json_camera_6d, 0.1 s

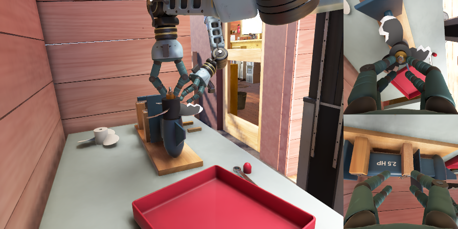R 44 -71 908, -68 71 -20, 49 22 -85, 40, tips 19 -28 131, 19 28 131, -19 28 131, -19 -28 131. L -5 -68 653, 7 96 28, 100 -5 -7, 19, tips 19 17 131, 19 -18 131, -19 -17 131, -19 18 131. Base. Camera 355, -7 -96 -29
{"right": {"position": [0.044, -0.071, 0.908], "rotation": [0.555, 0.671, 0.492, 0.486, 0.219, -0.846], "gripper": 0.040, "thumb": [0.019, -0.028, 0.131], "index": [0.019, 0.028, 0.131], "middle": [-0.019, 0.028, 0.131], "ring": [-0.019, -0.028, 0.131]}, "left": {"position": [-0.005, -0.068, 0.653], "rotation": [0.055, -0.286, 0.957, 0.996, -0.050, -0.073], "gripper": 0.019, "thumb": [0.019, 0.017, 0.131], "index": [0.019, -0.018, 0.131], "middle": [-0.019, -0.017, 0.131], "ring": [-0.019, 0.018, 0.131]}, "base": [0.000, 0.000, 0.000]}

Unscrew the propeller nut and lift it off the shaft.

{"right": {"position": [0.044, -0.071, 0.908], "rotation": [0.555, 0.671, 0.492, 0.486, 0.219, -0.846], "gripper": 0.041, "thumb": [0.019, -0.028, 0.130], "index": [0.019, 0.028, 0.131], "middle": [-0.019, 0.028, 0.131], "ring": [-0.019, -0.028, 0.131]}, "left": {"position": [-0.016, -0.068, 0.658], "rotation": [0.650, -0.265, 0.712, 0.757, 0.138, -0.639], "gripper": 0.019, "thumb": [0.019, 0.018, 0.131], "index": [0.019, -0.017, 0.131], "middle": [-0.019, -0.017, 0.132], "ring": [-0.019, 0.018, 0.131]}, "base": [0.000, 0.000, 0.000]}
